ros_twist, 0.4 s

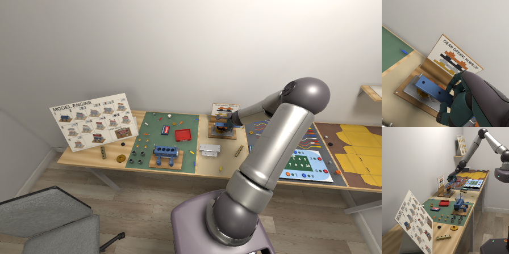R 549 -249 133, 2 -1 -100, 94 -35 2, 13, tips 17 27 107, 17 66 108, 6 45 62, -10 43 56, -22 42 51. Base. Camera 17 133 879, 61 -16 -78, -25 -97 0

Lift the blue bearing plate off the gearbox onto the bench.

twist: {linear: {x: -0.227, y: 0.008, z: 0.002}, angular: {x: 0.00, y: 0.00, z: 0.00}}
gripper: {position: 0.000}
thumb: {thumb_x: 0.000, thumb_y: 0.000, thumb_z: 0.000}
index: {index_x: 0.000, index_y: 0.000, index_z: 0.000}
middle: {middle_x: 0.000, middle_y: 0.000, middle_z: 0.000}
ring: {ring_x: 0.000, ring_y: 0.000, ring_z: 0.000}
little: {little_x: 0.000, little_y: 0.000, little_z: 0.000}
cmd_vel: {linear: {x: 0.000, y: 0.000}, angular: {z: 0.000}}
